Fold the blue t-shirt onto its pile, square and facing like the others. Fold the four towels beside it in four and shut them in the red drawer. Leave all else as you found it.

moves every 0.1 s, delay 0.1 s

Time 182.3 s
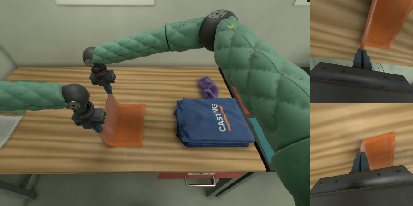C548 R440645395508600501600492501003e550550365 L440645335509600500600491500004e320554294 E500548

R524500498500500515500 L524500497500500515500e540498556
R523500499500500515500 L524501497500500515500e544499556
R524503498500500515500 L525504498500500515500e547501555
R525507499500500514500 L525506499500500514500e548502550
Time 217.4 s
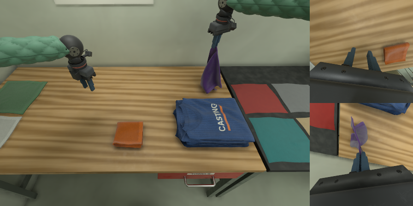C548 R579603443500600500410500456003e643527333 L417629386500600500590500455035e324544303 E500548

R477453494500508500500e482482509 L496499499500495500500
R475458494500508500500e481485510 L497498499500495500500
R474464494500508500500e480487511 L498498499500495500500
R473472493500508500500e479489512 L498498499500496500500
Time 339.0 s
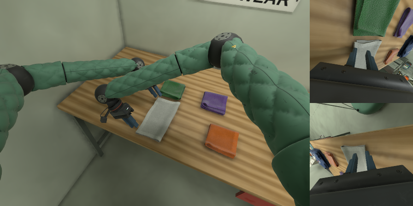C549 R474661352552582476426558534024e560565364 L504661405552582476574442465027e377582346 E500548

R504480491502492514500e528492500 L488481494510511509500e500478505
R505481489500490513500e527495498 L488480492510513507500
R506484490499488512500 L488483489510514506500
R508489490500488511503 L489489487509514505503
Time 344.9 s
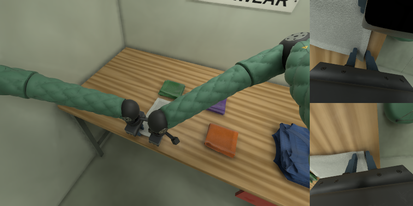C548 R503671340502598520458518411026e612561355 L480671350514598514459519411027e357569338 E500548

R503502505506501498500 L504503505506500496500
R503502505507501497494 L503503504507500496494
R503502506508500497500 L504503505508500496500
R503503505506500497493 L503503504506499497494
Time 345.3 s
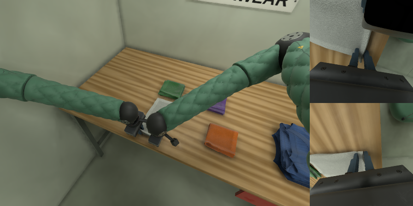C548 R504671341505596526458526413017e610562356 L481671351518596521460526412017e356570337 E500548

L504504505
R503503504502500499496 L504504503502500499496
hold
R503504502501500500495
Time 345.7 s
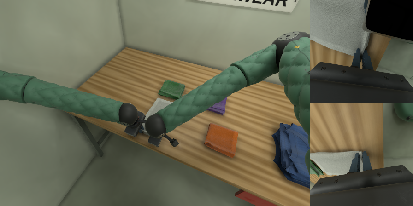C548 R504671342507595530459530414010e608562357 L481671352519595525461530413008e355572336 E500548

R503504501501500500495
hold
hold
L502504502
hold
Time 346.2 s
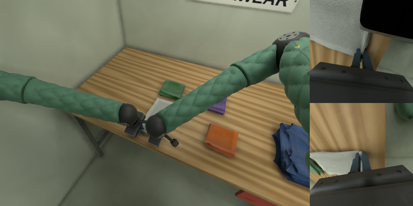C548 R504671343507595532459531414007e608562357 L481671352519595525461531413008e355572336 E500548

hold
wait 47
R503496501497501501500 L503496503499500500500
R504488503495500502500e512488496 L504488505497500501500
R506479506493500503500e516479494 L506478507494500503500
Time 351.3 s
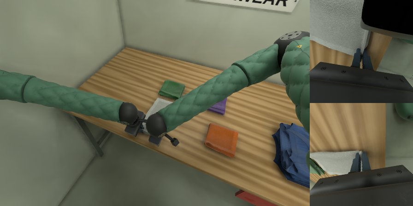C548 R505670343506595530459529414006e609561356 L482670353519595524461529413008e355571335 E500548

R506471507492500503490 L506471508493500504500
R507469510492500504500 L507469511492500504500e512473513
R507471513492499504500 L508470514492501504500e515472514
R509475517492500504500 L509473517492501504500
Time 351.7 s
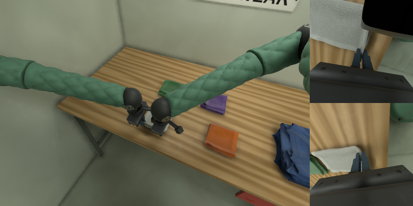C548 R507659346501598519458518411005e617551352 L484659357514598513459518410008e358562339 E500548

R511477520491500504500 L510476520491500504500
R512480522491500504500 L512480522491500504500
R513481523492500504500 L513481524492500504500
R513484525492500504500 L513484525492501504500
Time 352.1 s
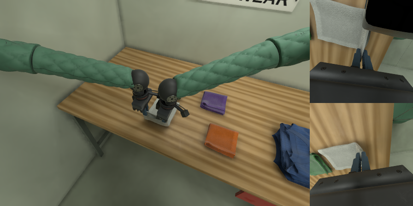C548 R511650355495600507458504410004e627544347 L488650366509600501458505409008e365554344 E500548

R513488525492499504500 L513487525492500504500
R514491527491499504500 L514490527492500504500
R514494527491500504500e509504494 L513494527492500504500e532501516
R514498527491500504500 L513498528492501504500e533503516
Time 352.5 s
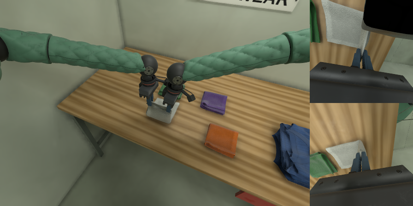C548 R516646366490599495459491409004e635543341 L493645376503599489458492410008e375551350 E500548

R514501527492500503500 L514501528492501504500
R514504527492500503500 L514504527491500504500
R513506526491500504500 L513506527491500504500
R512510525491499504500 L511510525492500504500
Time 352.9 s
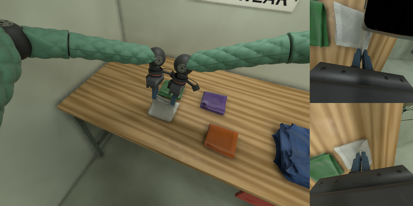C549 R522647378484597483459478411004e638545339 L499647388497597477458478412008e387553355 E500548

R511514523491499504500 L510514523492500505500
R510517522491500504500 L510518522491501505500e542520511
R510520520491500504500e489526507 L510521520491501504500e544523510
R508523516491500504500e486526508 L508522517491500504500e543526508
